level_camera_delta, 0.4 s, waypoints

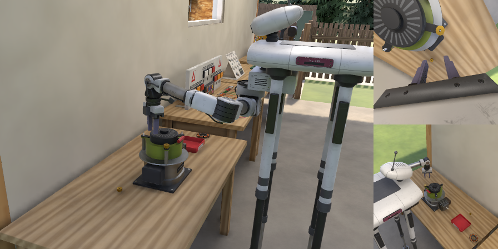R -136 542 1448, -1 100 -1, 57 0 -82, 40. Base. Camera 850, 1 33 94, 100 -3 0

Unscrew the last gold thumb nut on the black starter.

R558521510500598499500
